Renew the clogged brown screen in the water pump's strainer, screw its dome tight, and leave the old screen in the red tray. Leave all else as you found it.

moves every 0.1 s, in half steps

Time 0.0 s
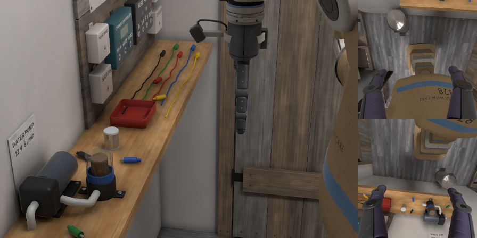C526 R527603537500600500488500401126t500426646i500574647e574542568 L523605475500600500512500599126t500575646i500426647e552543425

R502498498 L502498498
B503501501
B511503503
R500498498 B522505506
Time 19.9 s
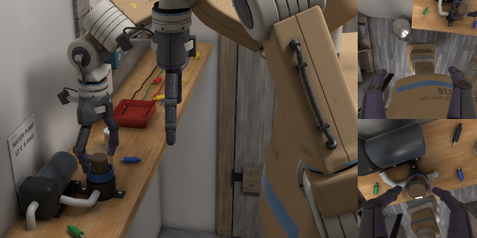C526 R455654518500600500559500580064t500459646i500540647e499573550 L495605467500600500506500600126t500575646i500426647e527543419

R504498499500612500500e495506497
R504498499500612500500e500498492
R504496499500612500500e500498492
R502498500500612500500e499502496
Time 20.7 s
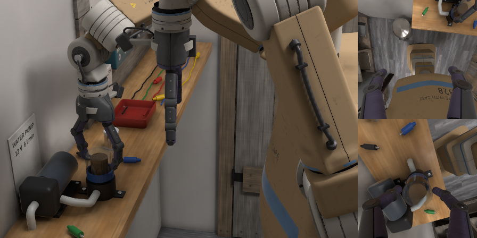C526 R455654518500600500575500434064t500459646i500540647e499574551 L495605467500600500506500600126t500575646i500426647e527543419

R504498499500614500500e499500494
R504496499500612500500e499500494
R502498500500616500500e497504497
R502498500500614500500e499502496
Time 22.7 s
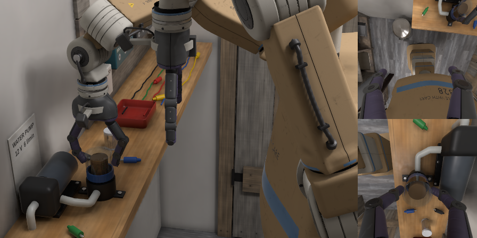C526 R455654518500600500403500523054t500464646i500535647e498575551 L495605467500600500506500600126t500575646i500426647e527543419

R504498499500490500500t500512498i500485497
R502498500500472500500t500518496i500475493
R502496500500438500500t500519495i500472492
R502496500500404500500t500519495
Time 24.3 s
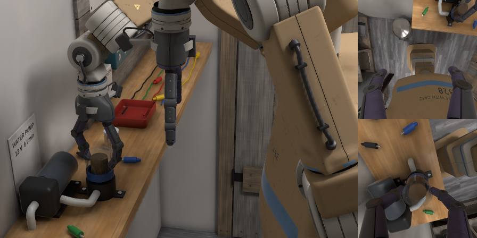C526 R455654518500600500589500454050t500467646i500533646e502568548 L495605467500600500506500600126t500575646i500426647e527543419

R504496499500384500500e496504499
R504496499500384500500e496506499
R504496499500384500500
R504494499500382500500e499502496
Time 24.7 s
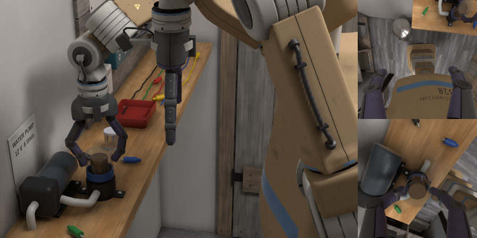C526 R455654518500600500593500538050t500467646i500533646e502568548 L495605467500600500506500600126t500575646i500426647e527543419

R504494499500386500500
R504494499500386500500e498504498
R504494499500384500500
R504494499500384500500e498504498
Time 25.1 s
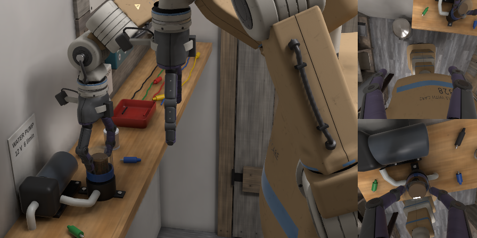C526 R455654518500600500533500594050t500467646i500533646e502568548 L495605467500600500506500600126t500575646i500426647e527543419

R504492499500382500500e498504498
R502492500500384500500e498504498
R502492500500384500500e501500494
R504492499500384500500e504492491
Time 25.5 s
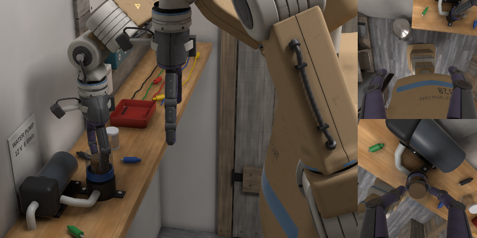C526 R455654518500600500451500587050t500467646i500533646e502568548 L495605467500600500506500600126t500575646i500426647e527543419

R504492499500382500500
R502492500500388500500
R502492502500408500500
R502492500500436500500
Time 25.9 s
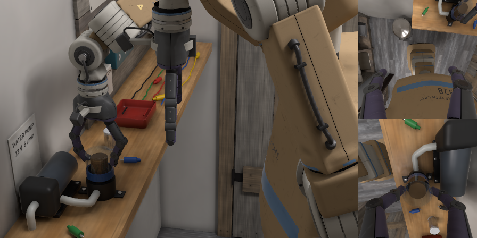C526 R455654518500600500405500531050t500467646i500533646e504565546 L495605467500600500506500600126t500575646i500426647e527543419

R502492500500466500500
hold
hold
hold
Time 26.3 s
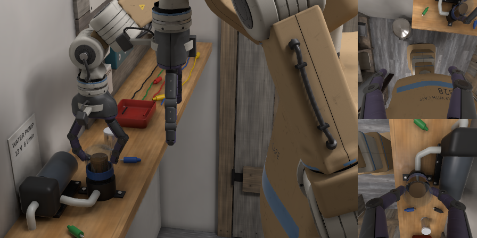C526 R455653518500600500402500522050t500467646i500533646e506563544 L495605467500600500506500600126t500575646i500426647e527543419

R504490499
R504478499500502500500
R504458499500514500500
R502442502500530500500
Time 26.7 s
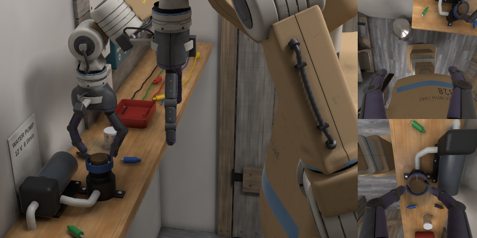C526 R455647518500600500404500529050t500467646i500533646e508561544 L495605467500600500506500600126t500575646i500426647e527543419

R502440508500548500500
R501448516500564500500
R499458535500584500500
R500466555500598500500
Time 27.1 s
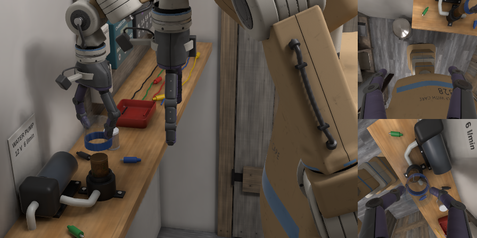C526 R454637524500600500432500573050t500467646i500533646e510558545 L495605467500600500506500600126t500575646i500426647e527543419

R499480570500604500500
R499498572500606500500
R500522566502606500500
R500538557502604500500
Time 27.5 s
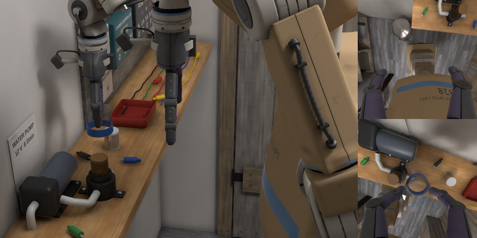C526 R453639538500600500503500600050t500467646i500533646e509560556 L495605467500600500506500600126t500575646i500426647e527543419

R501554543502604500500
R502562530502604500500
R502570520502606500500
R501570512500598500500
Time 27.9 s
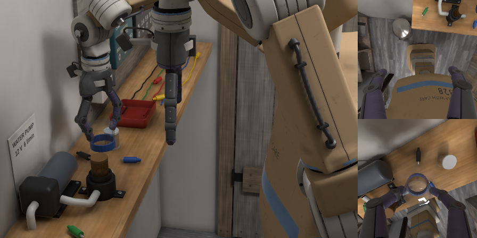C526 R453653545500600500571500570050t500467646i500533646e503570566 L495605467500600500506500600126t500575646i500426647e527543419

R503568503500572500500
R504560501500544500500
R502542500500518502500
R502526498
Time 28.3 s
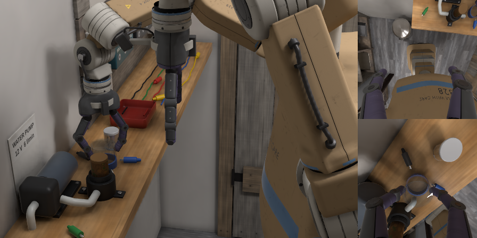C526 R453665545500600500588500547050t500467646i500533646e500579570 L495605467500600500506500600126t500575646i500426647e527543419

R503510497
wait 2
R502498498t500514497i500479495
Rt500505499i500493499
Rt500499500i500501500
R503494497t500497500i500503500
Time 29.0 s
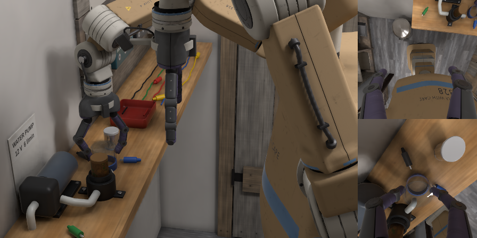C526 R453666545500600500588500547052t500466646i500534646e499580571 L495605467500600500506500600126t500575646i500426647e527543419

R503478497t500495500i500504500
R502458498500506500500t500493500i500506500
R501430496500528500500t500495500i500504500
R503412493500552500500e518454470
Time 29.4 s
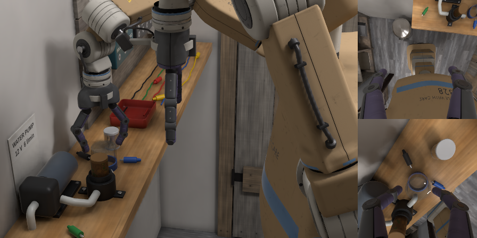C526 R453658545500600500592500540064t500459646i500540646e501576569 L495605467500600500506500600126t500575646i500426647e527543419

R505408487500570500500e521444457
R505416476502576500500e519450447
R505432464502574498500e514462444
R505452456500566498500e505478446
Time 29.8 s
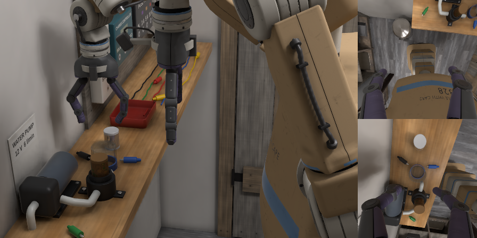C526 R453641541500600500599500489065t500459646i500540646e506565561 L495605467500600500506500600126t500575646i500426647e527543419

R504476444500564500500e498492451
R506498431500568500500e490504455
R508520423500578500500e481516459
R508538425500578500500e476526464
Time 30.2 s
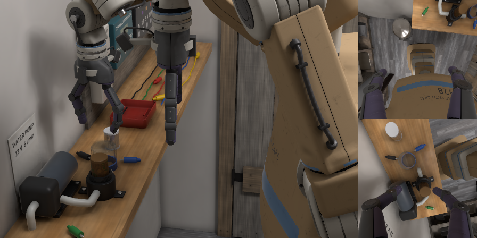C526 R454640527500600500581500441065t500459646i500540646e505565552 L495605467500600500506500600126t500575646i500426647e527543419

R506542441500556500500e480524474
R504534462498528500500e486518485
R504518483498510500500e490512494
hold
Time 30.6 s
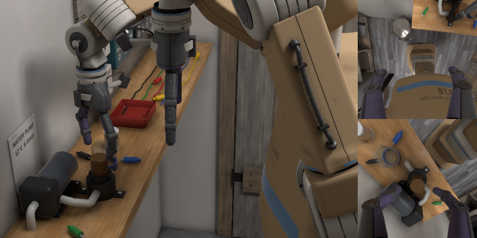C526 R455648518500600500562500422065t500459646i500540646e502568548 L495605467500600500506500600126t500575646i500426647e527543419

hold
hold
R502506500t500506500i500494500
R502514500t500512500i500488500
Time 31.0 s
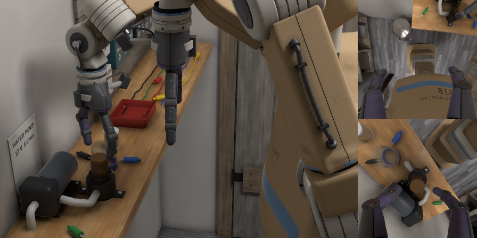C526 R455648518500600500562500422063t500460646i500540646e501569548 L495605467500600500506500600126t500575646i500426647e527543419

R502524500t500512500i500488500
R502530502t500512500i500488500
R502530502t500511500i500488500
R502522500t500502500i500496500
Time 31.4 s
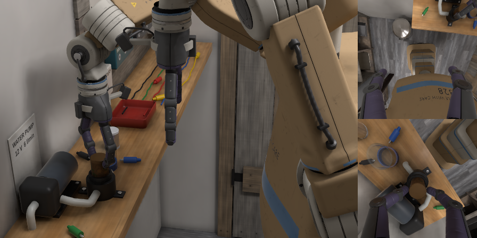C526 R455654518500600500562500422034t500475646i500526647e499572550 L495605467500600500506500600126t500575646i500426647e527543419

Rt500504499i500492498
R504502499t500508497i500486495
Rt500511497i500485495
Rt500512496i500484495
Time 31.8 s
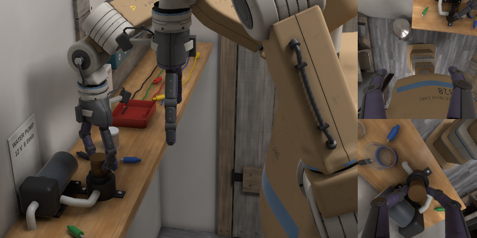C526 R455656518500600500562500422031t500476645i500524646e499573550 L495605467500600500506500600126t500575646i500426647e527543419

hold
Rt500511497
R502494500
R502480500500502500500
R503466505
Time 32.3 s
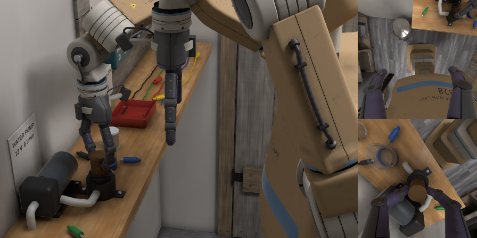C526 R455654518500600500562500421031t500476646i500524646e499572550 L495605467500600500506500600126t500575646i500426647e527543419

R507462525500506500500
R511468551500514500500
R516480583500532500500
R521488608500548500500
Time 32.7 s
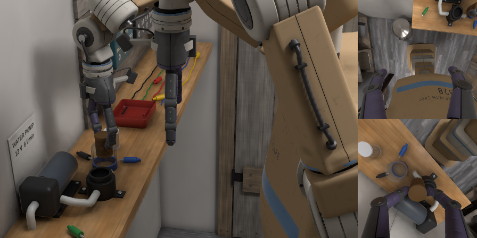C526 R456648532500600500548500412031t500476646i500524646e502569559 L495605467500600500506500600126t500575646i500426647e527543419

R521496618500558500500e529498586
R522500622502562500500e535494576
R524504620502562500500e534502570
R523506618502562500500e532512571
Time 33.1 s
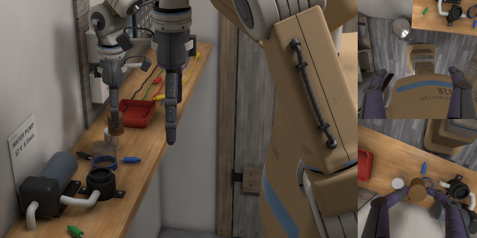C526 R460649555500600500510500401031t500476646i500524646e510568577 L495605467500600500506500600126t500575646i500426647e527543419

R522510620502564500500e528520565
R522512620500564500500e527522560
R522514620500564500500
R523514618502562500500
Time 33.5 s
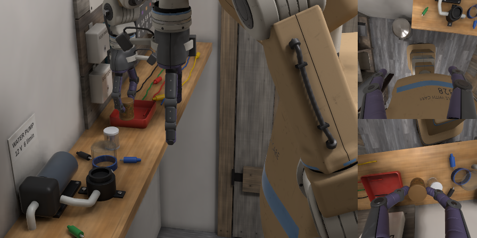C526 R464652584500600499459499409031t500476646i500524646e517573592 L495605467500600500506500600126t500575646i500426647e527543419

R523516614502556500500
R522518610502548500500
R516516584502530500500
R510512555504514499500
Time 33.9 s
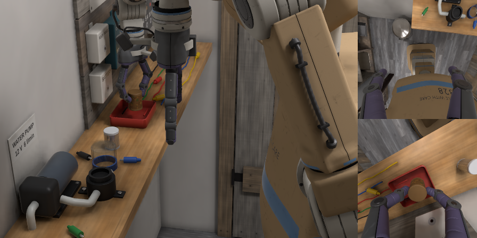C526 R468656603500600499435499424031t500476646i500524646e521578599 L495605467500600500506500600126t500575646i500426647e527543419

R506504527
R504498507
hold
hold
hold
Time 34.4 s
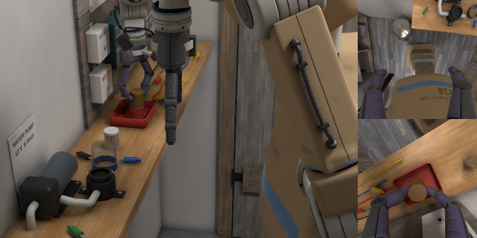C526 R468657607500600500433500425031t500476646i500524646e521579600 L495605467500600500506500600126t500575646i500426647e527543419

hold
R501496496
R501496494
hold
hold
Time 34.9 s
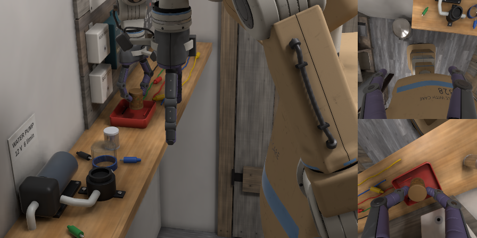C526 R468657607500600500434500425031t500476646i500524646e521579600 L495605467500600500506500600126t500575646i500426647e527543419

hold
R502516498
R502536498
R503540497e495518507
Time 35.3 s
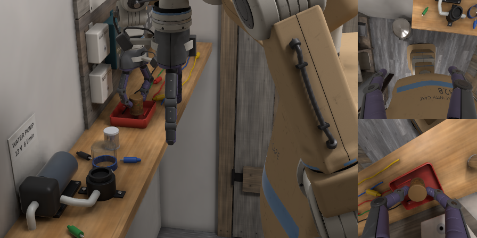C526 R468661607501600500434501425031t500476646i500524646e521581601 L495605467500600500506500600126t500575646i500426647e527543419

R502528498e497512503
R503514497e496508501
hold
hold
hold
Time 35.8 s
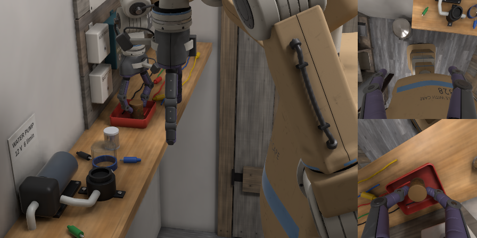C526 R468665607500600500434500425031t500476646i500524646e521583601 L495605467500600500506500600126t500575646i500426647e527543419

Rt500506498i500492498
R502496498t500499500i500499500
Rt500498500i500502500
R502494498t500496500i500504500
R503478497t500490500i500511500
R503460497t500486500i500514500
R500456490500502500500t500490500i500511500
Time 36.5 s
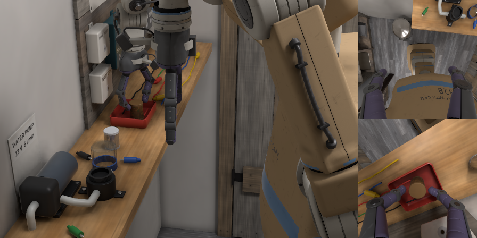C526 R468662607500600500434500425051t500466646i500533646e521581601 L495605467500600500506500600126t500575646i500426647e527543419

R495462478
R486472452500506500500
R475480423500508500500
R469488402500510500500
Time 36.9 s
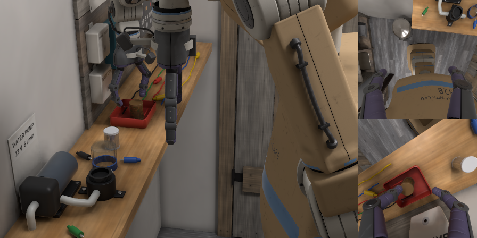C526 R464656597500600500431500428062t500461646i500539646e518578596 L495605467500600500506500600126t500575646i500426647e527543419

R467496397500512500500
R467500395498512500500e456496450
R471504402498510500500e460494447
R477508421498508500500e468494454
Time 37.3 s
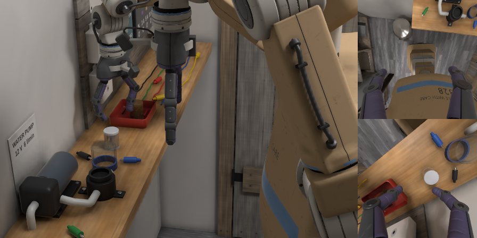C526 R458656578500600500425501433062t500461646i500539646e510576586 L495605467500600500506500600126t500575646i500426647e527543419

R485508448
R493504475
hold
hold
